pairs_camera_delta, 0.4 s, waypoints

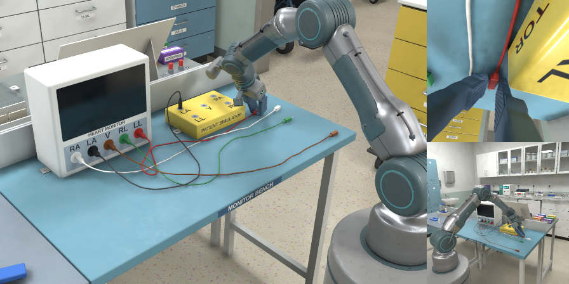R 136 -110 1754, 27 52 81, -74 -43 52, 17. Base. Camera 805, 3 -86 -50

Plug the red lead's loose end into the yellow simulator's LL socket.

position x=+0 y=+2 z=+1 rotation rx=-0.1 ry=+0.0 rz=+0.0 grip=-17 | base forward=+0 left=+0 turn_left=+0.0
